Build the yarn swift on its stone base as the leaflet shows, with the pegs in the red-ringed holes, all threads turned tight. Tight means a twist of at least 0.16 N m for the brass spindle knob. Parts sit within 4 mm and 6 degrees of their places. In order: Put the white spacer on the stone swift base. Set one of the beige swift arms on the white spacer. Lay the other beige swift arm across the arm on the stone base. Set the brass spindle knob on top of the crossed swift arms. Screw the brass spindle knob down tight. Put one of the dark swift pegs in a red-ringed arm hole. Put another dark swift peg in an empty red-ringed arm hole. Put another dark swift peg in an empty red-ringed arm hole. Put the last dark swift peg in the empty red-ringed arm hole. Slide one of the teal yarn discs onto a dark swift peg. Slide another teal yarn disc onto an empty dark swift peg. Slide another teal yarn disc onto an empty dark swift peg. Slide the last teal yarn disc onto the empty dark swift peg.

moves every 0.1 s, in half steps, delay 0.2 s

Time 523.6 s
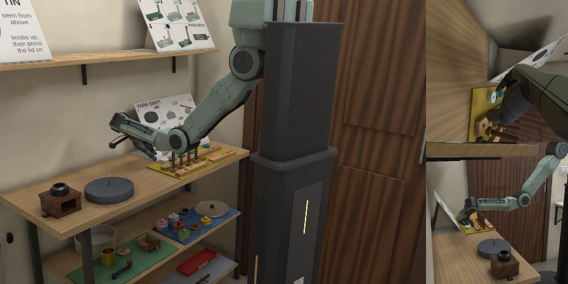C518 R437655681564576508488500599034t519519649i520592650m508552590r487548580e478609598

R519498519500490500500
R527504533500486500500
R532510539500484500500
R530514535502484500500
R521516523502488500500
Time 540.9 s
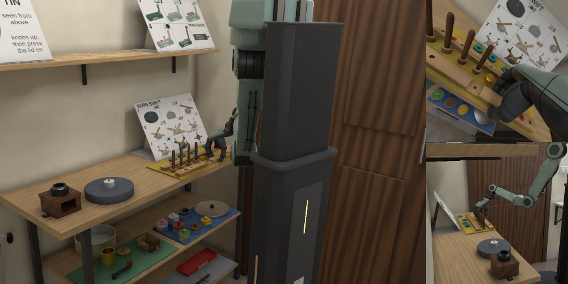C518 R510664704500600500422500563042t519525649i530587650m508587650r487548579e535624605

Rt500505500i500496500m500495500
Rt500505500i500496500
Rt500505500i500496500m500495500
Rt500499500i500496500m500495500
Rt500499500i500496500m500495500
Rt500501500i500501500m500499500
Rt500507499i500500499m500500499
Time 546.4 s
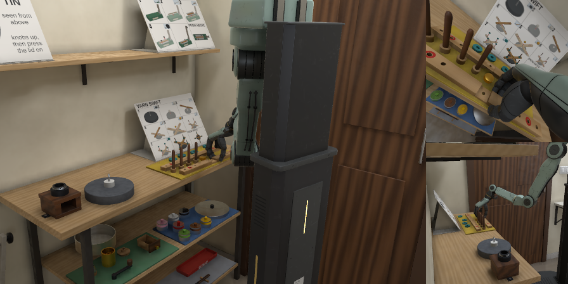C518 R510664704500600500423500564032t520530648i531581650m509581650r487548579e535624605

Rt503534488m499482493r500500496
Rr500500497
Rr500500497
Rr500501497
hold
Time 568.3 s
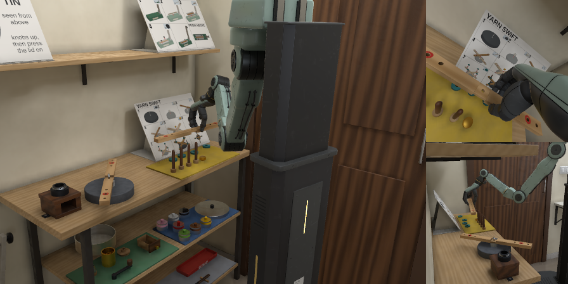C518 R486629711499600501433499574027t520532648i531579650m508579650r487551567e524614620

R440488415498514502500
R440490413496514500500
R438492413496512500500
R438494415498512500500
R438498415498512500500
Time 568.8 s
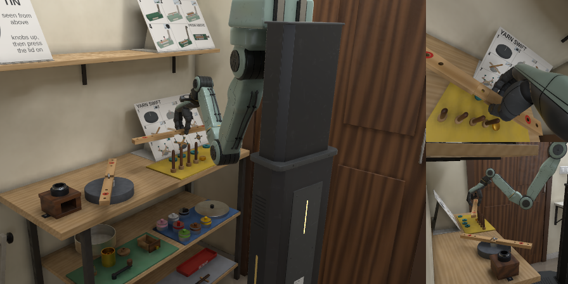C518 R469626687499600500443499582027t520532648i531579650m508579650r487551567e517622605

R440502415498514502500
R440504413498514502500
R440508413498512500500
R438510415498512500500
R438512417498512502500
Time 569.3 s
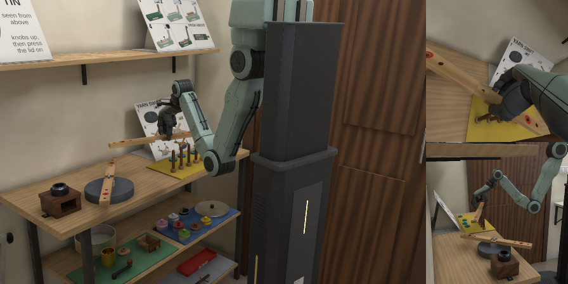C518 R454626665498600500454499589027t520532648i531579650m508579650r487551567e511627590

R440516417498512502500
R442520416498512502500
R442520416498512502500
R442522416498514500500
R440522417498514500500
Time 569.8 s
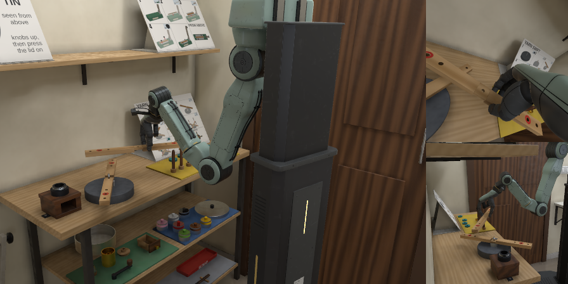C518 R435631639497600500466499594027t520532648i531579650m508579650r487551567e507629578

R440522417498512502500
R444522418498512502500
R449522424498510502500
R457522442498508502500
R472524459498506500500
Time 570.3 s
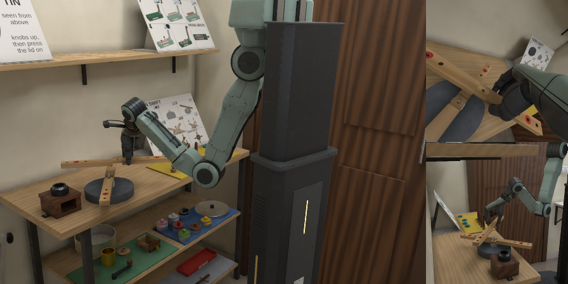C518 R419637616497600500479499598027t520532648i531579650m508579650r487551567e502629569

R487524481
R496520494
R500512500498500502500
hold
hold
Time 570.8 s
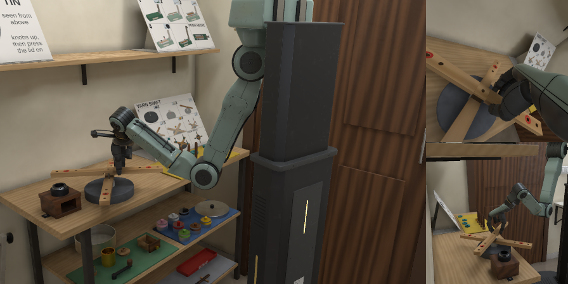C518 R414644608497600500483500598027t520532648i531579650m508579650r487551567e499628566

hold
R502504502
R502508504
R500512502
R500514500
R500514500
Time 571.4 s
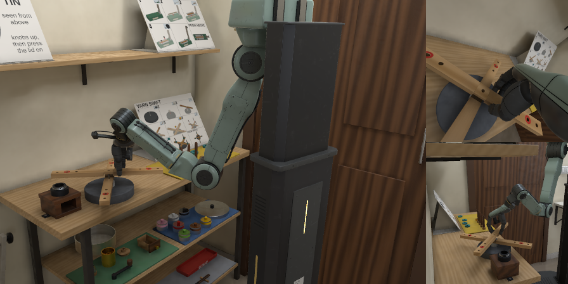C518 R414645609496600499483500598027t520532648i531579650m508579650r487551567e500628566

R500510500
hold
hold
hold
R500500502
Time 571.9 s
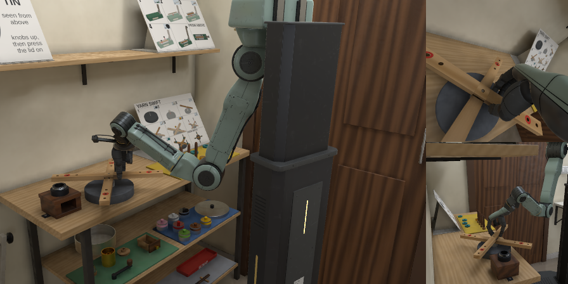C518 R414648609496600499483500599027t520532648i531579650m508579650r487551567e502629566

R500504504
R498506504
R498504502t506535487i497482494
R498502500
hold
R502502500
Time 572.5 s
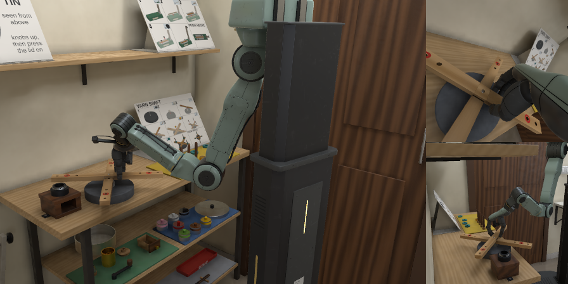C518 R414649609496600499483500598027t519532648i531579650m508579650r487551567e502629566

R506502500
hold
R502500500
R500500500
R496500498
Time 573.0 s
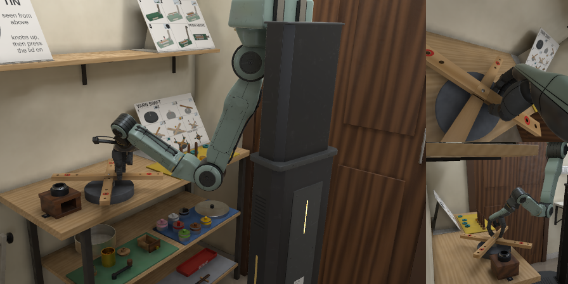C518 R414649609496600499482500598027t520532649i531579650m508579650r487551567e503629566

hold
R498502498
R502502498
R506502498
hold
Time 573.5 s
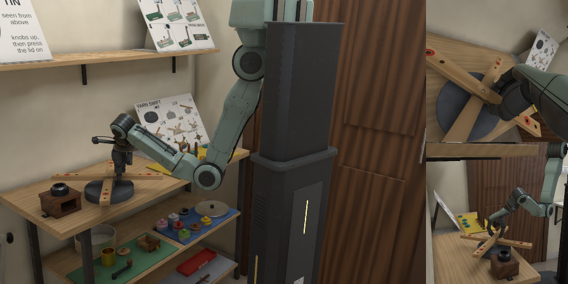C518 R414650609496600499483500599027t520532648i531579650m508579650r487551567e502629566

hold
R498500498
R496502498t503535488
R498504502
R500506504
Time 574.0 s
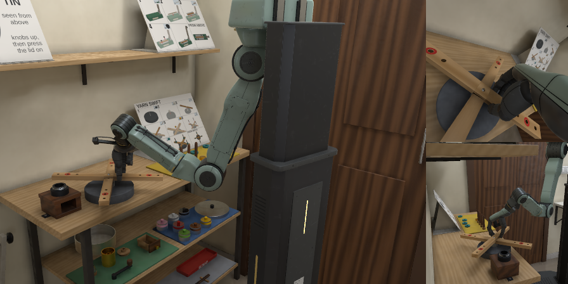C518 R414650608496600499483500599027t521532648i531579650m508579650r487551567e503629566

R500508504
R500510502
hold
hold
R500504500
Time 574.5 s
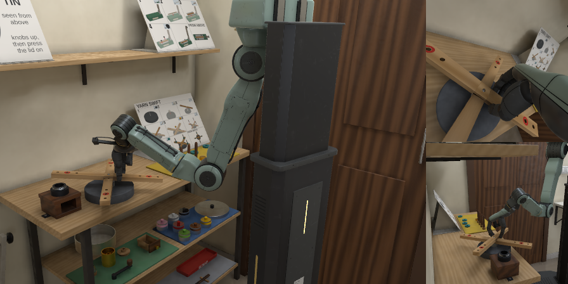C518 R414650609495600499483500598027t520532649i531579650m508579650r487551567e503629566

R502496500
R500492502
R500488502
hold
R500494500
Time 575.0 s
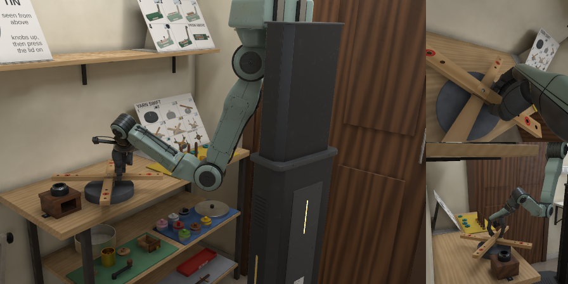C518 R414649609496600499483500598028t520532649i531579650m508579650r487551567e502629566

Rt503535487m500484494
hold
hold
R500500504
R500502506
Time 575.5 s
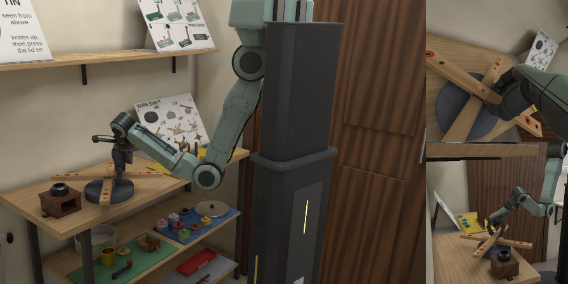C518 R414648609496600499483500598028t520532649i531579650m509579650r487551567e502629566

R498504504
R496504502
hold
R498502500
R504502500
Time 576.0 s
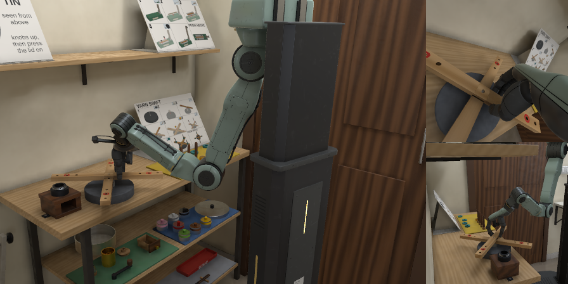C518 R414649609496600499483500598027t518532649i531578650m509579650r487551567e502629566

R508500500
hold
R504500500
R500500498
R496500498
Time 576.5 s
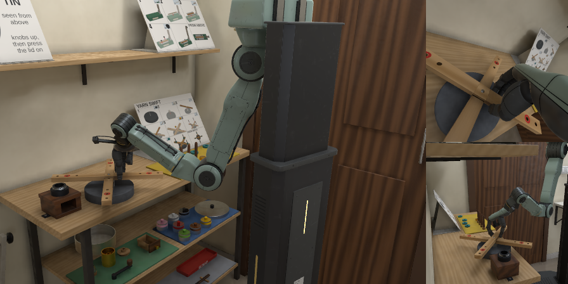C518 R414649609496600499482500598027t519532649i531578650m509579650r487551567e502629566

R496500498
R498500498
R504500498t505535487m498483493
R506500498
R506500500
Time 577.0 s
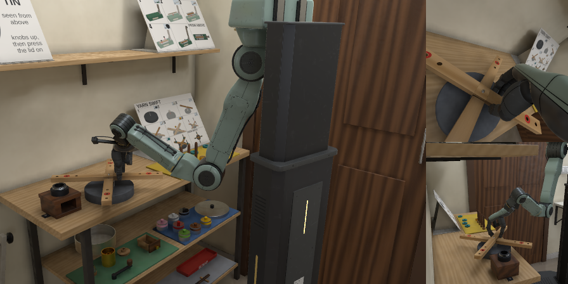C518 R414650609496600499483500599027t519532649i531578650m509579650r487551567e502629566

R504500500
R500500500
R496500498
hold
hold
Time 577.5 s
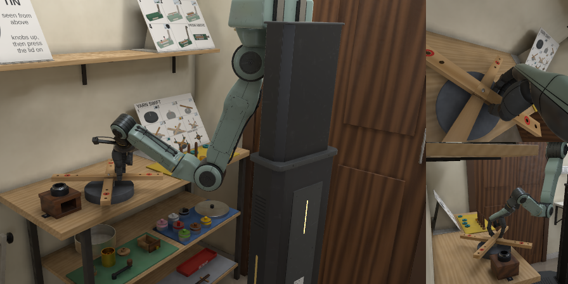C518 R414650608496600499483500598027t520532649i531579650m508579650r487551567e503629566

R502498498
R506500498
R506500500
hold
R500498498
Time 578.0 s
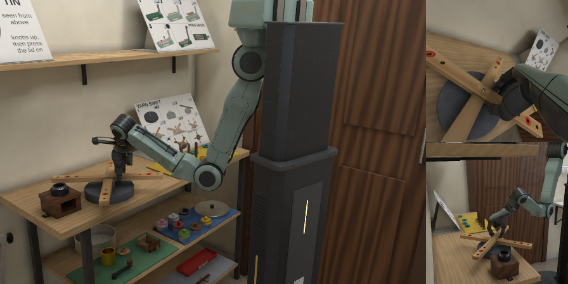C518 R414650608496600499483500599027t521532649i531579650m508579650r487551567e503629566

R496500498
R496502502
R500502504
R502504504
R502506502
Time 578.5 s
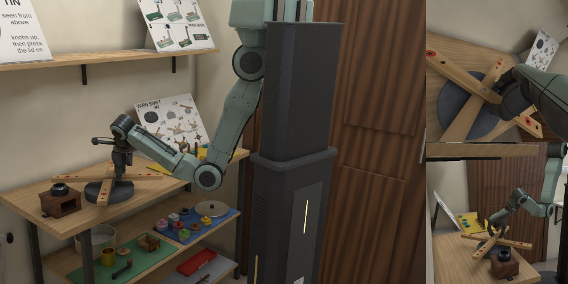C518 R414650608496600499483500599027t520532649i531579650m508579650r487551567e502629566

R500504500
R500502500
hold
hold
Rt502527492i498486496m500488496
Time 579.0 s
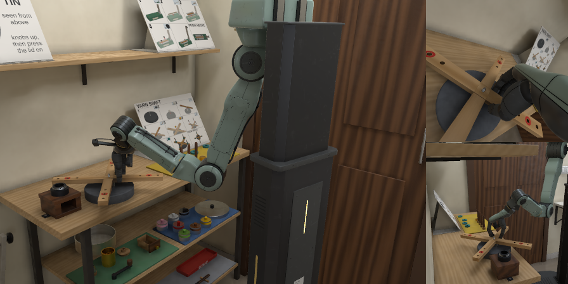C518 R414652609496600499483500598027t520532649i531579650m508579650r487551567e503629566

Rt500509498i499495499m500496499
Rt500499500i500501500m499500500
Rm500501500
Ri500501500
Rt500500499i500501500m500501500
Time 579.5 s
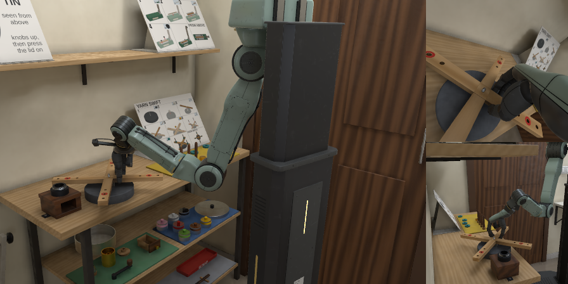C518 R414652609496600499483500598031t520530649i530581650m508580650r487551567e503629566

Rt500498500i500503500m500503500
Rt500494500i500506500m500507500r500499504
Ri500506500m500506499r500498506
Rt499497500i500503500r500499506
Rm500501500r500499507
Rr500499506
Rt500501500r500499505
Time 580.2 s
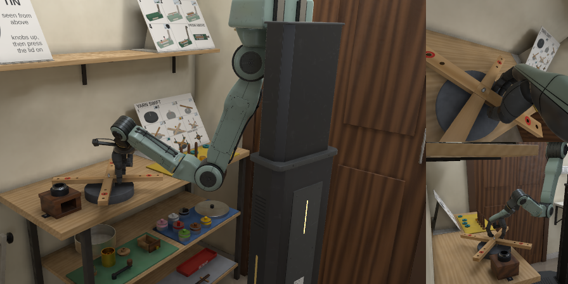C518 R414651609496600499483500598044t520524649i531587650m508587650r487550572e503629566

hold
hold
Rr500500501
R500498500
R500490500
R502478502i500499500m500499500
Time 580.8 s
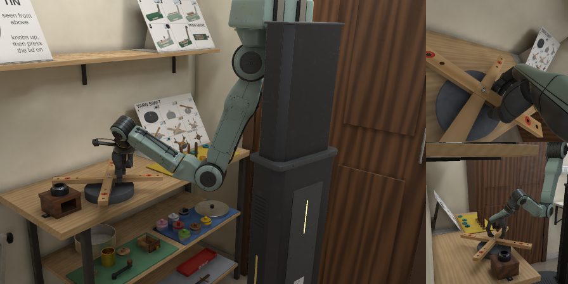C518 R414651609496600499483500598043t520525649i531587650m508588650r487548580e503629566

R506464510
R515456519
R534458541500496498500
R551464560500492498500
R561468571500492500500
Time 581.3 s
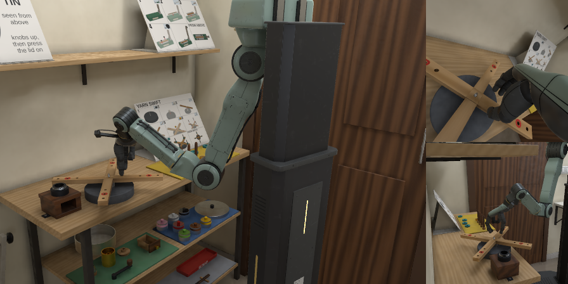C518 R417643612496600499482500598042t520525649i531586650m508587650r487548580e501629567

R563468575502494500500
R563466577502494498500
R563466577502492498500
R563470577502492498500
R563472577500494498500
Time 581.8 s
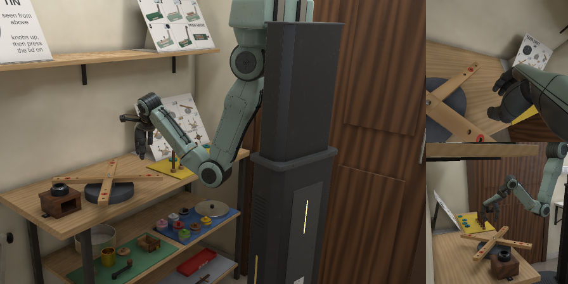C518 R434633632497600499475500597042t520525649i531586650m508587650r487548580e507630573

R566476579500494500500
R566480579502492500500
R566484579502492498500
R568488581502494498500
R568494581502494498500
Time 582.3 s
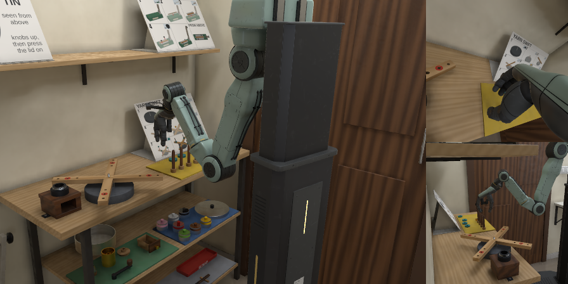C518 R450627652497600499468500595042t520525649i531586650m508587650r487548580e510629582

R568498581502492500500
R568500581502492500500
R566504579502494498500
R566514579502494498500
R566522579502492500500
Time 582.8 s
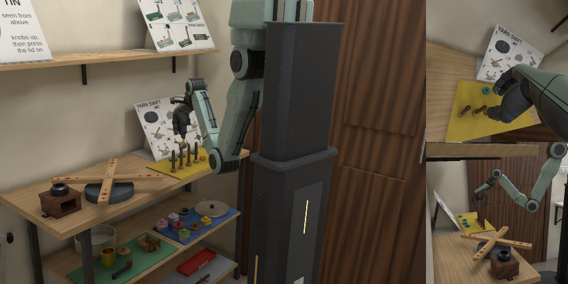C518 R469626675498600499461500592042t520525649i531586650m508587650r487548580e516627594

R563534575502492500500
R559546569502492498500
R549566558502492498500
R538578546502492500500
R523578529502492500500
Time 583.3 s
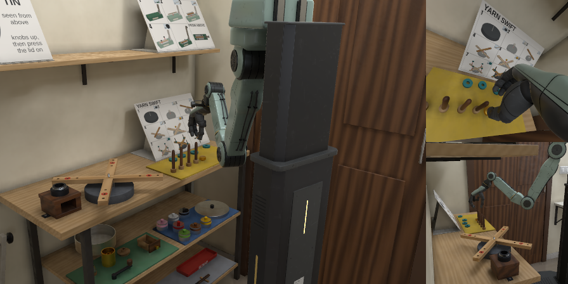C518 R486634697499600499453501588042t520525649i531586650m508587650r487548580e523624603

R511570514502494500500
R502552504502496500500
R500532500
R500516498
R500504498502500498500
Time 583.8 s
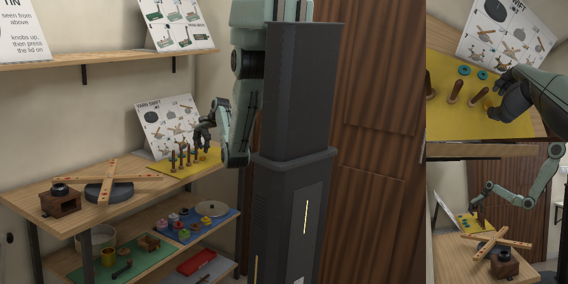C518 R492653704499600499447500585042t520525649i531586650m508587650r487548580e526625602

hold
R498500500
R498502500
R500508500
R500518500
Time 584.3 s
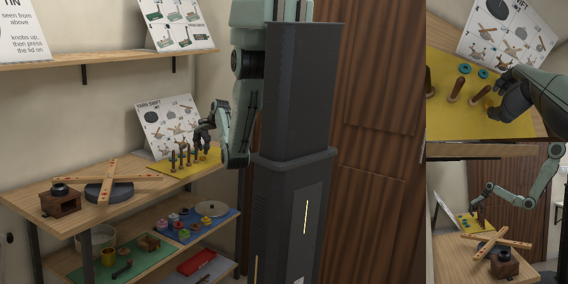C518 R492654704500600500447500585042t520525649i531586650m508587650r487548580e526625601

R500530500
R498538500
R500534500
R500524500
R500510500
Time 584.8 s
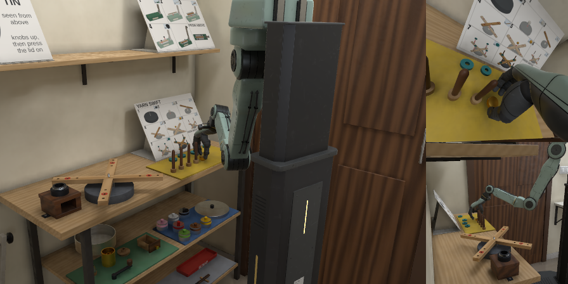C518 R492662704500600500447500585042t520525649i531586650m508587650r487548580e527626600

hold
hold
Rt500503500i500496500m500496500
Rt500505500i500494500m500495500
Ri500494500m500495500
Rt500501500i500494500m500495500
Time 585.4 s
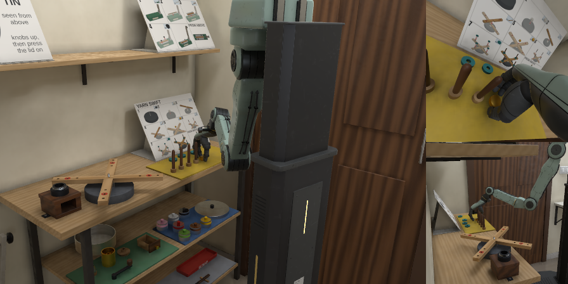C518 R492664704500600500447500585039t520527649i531584650m508585650r487548580e527626599

Rt500498500i500494500m500495500
Ri500494500m500495500
Ri500494500m500495500
Ri500494500m500495500
Ri500493500m500494500
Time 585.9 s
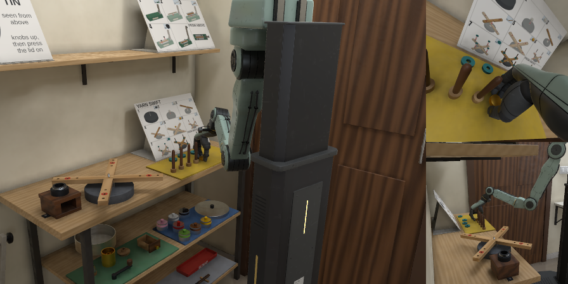C518 R492664704500600500447500585029t520527649i531575650m508577650r487548580e527626599

Ri500498500m500494500
Rt500506499i500497499m500499499
Rt501515498i499495498m500497498r500500497
Rt501518497i499494498m500496497r500500496
Rt501516497i499493497m500494497
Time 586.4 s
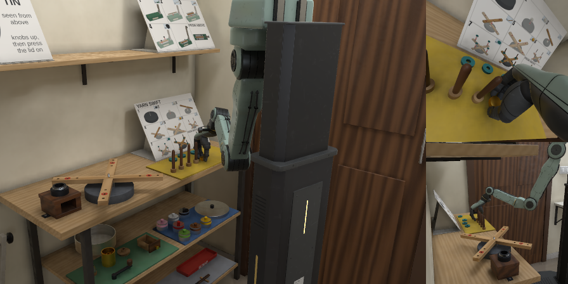C518 R492664704500600500447500585025t519527649i531570650m508572650r487548580e527626599

Rt501516497i498491497m500491497r500500497
Rr500500497
Rt501517496r500500497
Rr500501497
Rt501518496m499492496r500501497
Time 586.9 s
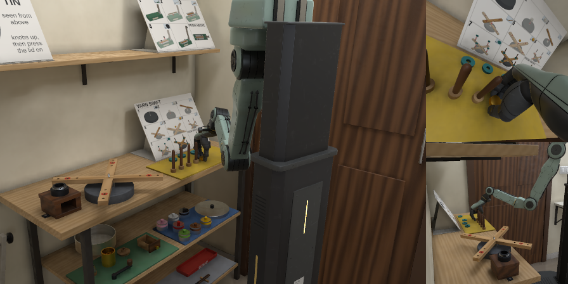C518 R492664704500600500447500585023t520529649i531569650m509572650r487549574e527626599

R500494500i498491497m499491496r500501497
R500484500t502519496i498490497r500501497
R500464500500494502500r500501497
R500444500500484500500t502520495r500501498
R500422500500478500500t501521495m500491496r500501499
